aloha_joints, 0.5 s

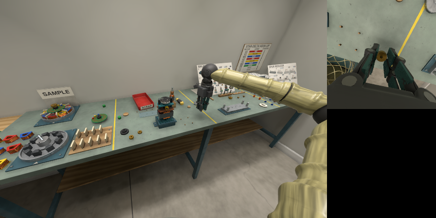R joints 120 69 72 107 103 97 -150, 670 -439 89, 0 0 -100, 11 -99 0, 23. Torso joints 429. Base. Head -15 33. Camera 137 -25 478, 81 -22 -54, -27 -96 0
[2.097, 1.200, 1.253, 1.859, 1.796, 1.688, -2.610, 0.20, 0.429, 0.000, 0.000, 0.000, -0.270, 0.575]

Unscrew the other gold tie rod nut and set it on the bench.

[2.044, 1.235, 1.197, 1.887, 1.728, 1.599, -2.577, 0.00, 0.429, 0.000, 0.000, 0.000, -0.272, 0.575]
